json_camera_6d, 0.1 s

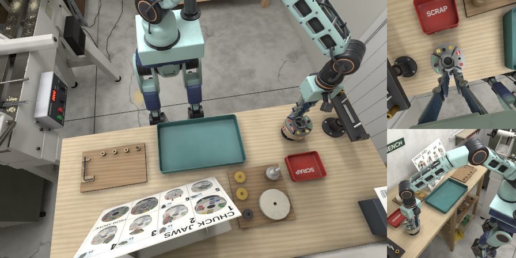R 396 -65 789, 1 42 91, -99 15 -6, 17. Base. Camera 809, -2 -41 -91
{"arm": {"position": [0.396, -0.065, 0.789], "rotation": [0.160, 0.896, -0.415, -0.987, 0.150, -0.057], "gripper": 0.017}, "base": [0.000, 0.000, 0.000]}

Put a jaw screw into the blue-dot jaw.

{"arm": {"position": [0.396, -0.070, 0.779], "rotation": [0.160, 0.895, -0.416, -0.987, 0.150, -0.057], "gripper": 0.017}, "base": [0.000, 0.000, 0.000]}
